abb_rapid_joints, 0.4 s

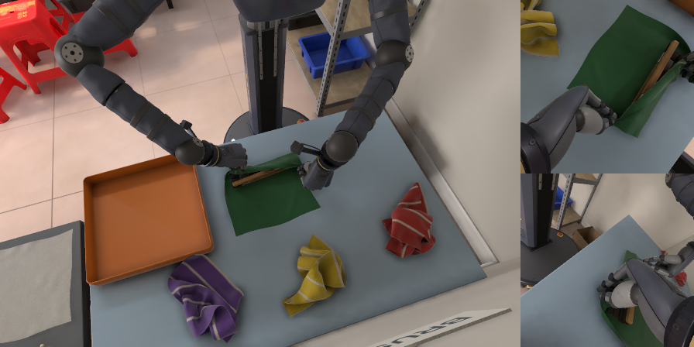R joints 55 62 -96 99 113 -44 -87, 366 -237 16, -1 2 -100, -18 98 2, 0, tips 15 38 125, 24 50 126, 7 50 126, -10 43 56, -22 42 51. L joints 44 6 -62 68 55 -83 33, 451 -44 28, -67 -1 -74, -69 37 62, 0, tips 14 -41 125, 24 -46 124, 7 -49 126, -10 -43 56, -22 -42 51. Torso joints 766. Base. Camera 829 -262 847, -44 10 -89, 28 96 -3
T_ROB_R: MoveAbsJ [54.9,62.3,-96.3,98.7,112.5,-43.8,-87.4], vmax, fine, tool0;
T_ROB_R: g_MoveTo 0.0;
T_ROB_R: Set_thumb [15.2,38.2,125.5];
T_ROB_R: Set_index [24.0,49.6,125.5];
T_ROB_R: Set_middle [7.3,49.7,126.2];
T_ROB_R: Set_ring [-10.3,42.7,55.9];
T_ROB_R: Set_little [-21.6,41.7,51.1];
T_ROB_L: MoveAbsJ [44.5,6.0,-62.3,67.7,54.7,-82.7,33.1], vmax, fine, tool0;
T_ROB_L: g_MoveTo 0.0;
T_ROB_L: Set_thumb [14.3,-40.8,124.6];
T_ROB_L: Set_index [24.1,-46.1,124.3];
T_ROB_L: Set_middle [7.2,-48.6,126.4];
T_ROB_L: Set_ring [-10.0,-42.9,55.9];
T_ROB_L: Set_little [-22.1,-42.1,50.7];
Set_torso [766.3];
Set_base [0.0,0.0,0.0];

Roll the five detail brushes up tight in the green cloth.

T_ROB_R: MoveAbsJ [55.7,63.4,-95.9,100.2,112.2,-44.7,-86.2], vmax, fine, tool0;
T_ROB_R: Set_thumb [16.1,54.2,119.9];
T_ROB_R: Set_index [21.9,44.0,123.5];
T_ROB_R: Set_middle [5.9,42.2,122.5];
T_ROB_R: Set_ring [-10.6,43.1,55.7];
T_ROB_R: Set_little [-21.2,41.7,51.0];
T_ROB_L: Set_thumb [16.0,-53.0,119.9];
T_ROB_L: Set_index [22.3,-42.0,123.0];
T_ROB_L: Set_middle [5.7,-41.2,122.3];
T_ROB_L: Set_ring [-9.7,-43.2,55.6];
T_ROB_L: Set_little [-21.7,-42.1,50.6];
